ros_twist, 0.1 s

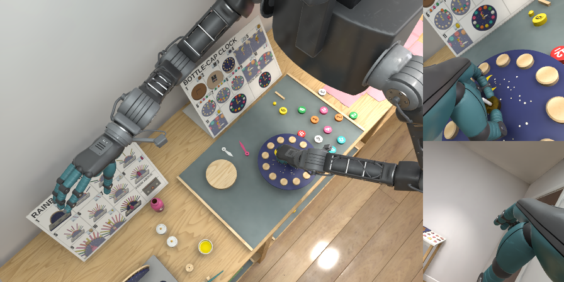R 747 -83 649, 72 16 -67, 67 6 74, 96, tips 15 -12 123, 21 106 124, 4 106 125, -13 107 122. L 169 60 40, 1 1 -100, -6 100 1, 11, tips 19 -28 107, 19 -64 108, 6 -44 67, -10 -41 59. Base. Camera 677 313 1439, -24 -34 -91, -71 70 -8

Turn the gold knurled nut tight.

right_twist: {linear: {x: 0.000, y: 0.000, z: 0.000}, angular: {x: 0.00, y: 0.00, z: 0.00}}
right_gripper: {position: 0.096}
right_thumb: {thumb_x: 0.000, thumb_y: 0.000, thumb_z: 0.000}
right_index: {index_x: 0.000, index_y: 0.000, index_z: 0.000}
right_middle: {middle_x: 0.000, middle_y: 0.000, middle_z: 0.000}
right_ring: {ring_x: 0.000, ring_y: 0.000, ring_z: 0.000}
left_twist: {linear: {x: -0.004, y: 0.001, z: 0.001}, angular: {x: 0.03, y: 0.00, z: -1.89}}
left_gripper: {position: 0.000}
left_thumb: {thumb_x: 0.000, thumb_y: 0.000, thumb_z: 0.000}
left_index: {index_x: 0.000, index_y: 0.000, index_z: 0.000}
left_middle: {middle_x: 0.000, middle_y: 0.000, middle_z: -0.014}
left_ring: {ring_x: 0.000, ring_y: -0.006, ring_z: -0.011}
cmd_vel: {linear: {x: 0.000, y: 0.000}, angular: {z: 0.00}}
